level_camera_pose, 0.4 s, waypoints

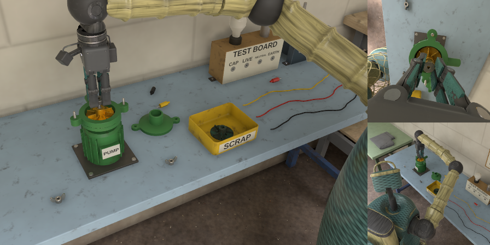R -184 544 787, 0 100 0, -36 0 93, 22. Camera 1519, 3 62 79, 100 -5 0
R454636447500600500464500593022

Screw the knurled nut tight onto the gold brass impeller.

R454637447500600500464500593012
